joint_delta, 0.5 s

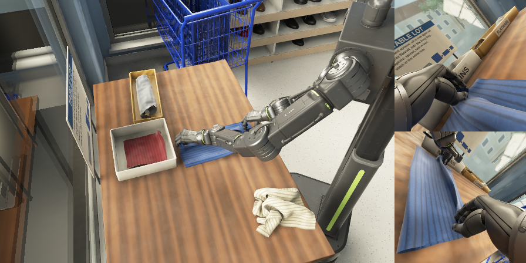R joints 4 2 -59 93 -36 -67 62, 380 77 821, 17 2 -98, 98 9 17, 11, tips 13 29 104, 19 53 107, 2 52 106, -12 55 104, -25 56 93. L joints 42 38 -83 68 150 39 -66, 619 273 823, 46 7 -89, -88 -12 -47, 7, tips 13 -30 104, 19 -50 106, 3 -49 105, -11 -50 103, -25 -53 93. Torso joints 841. Base. Camera 124 1065 1906, 31 -60 -74, -90 -43 -3

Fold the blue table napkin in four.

R500500500500500500500523t499486501i499510499m501510499r501508498l501509499 L500500500500500500500519t499510500i499492499m500490500r501491500l502492499 B500500500
